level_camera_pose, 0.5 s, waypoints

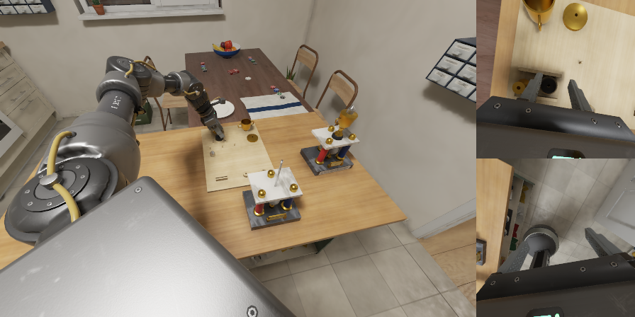R 578 373 53, 0 100 0, 76 0 -65, 110. L -84 576 701, 42 91 6, 16 -1 -99, 51. Base. Head 41 48. Camera 638, 0 74 67, 100 0 0
R645593263500600500576500435110 L479644425542591506516499401051 B500500500 E500500

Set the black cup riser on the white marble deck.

L476646427543590508518500402051
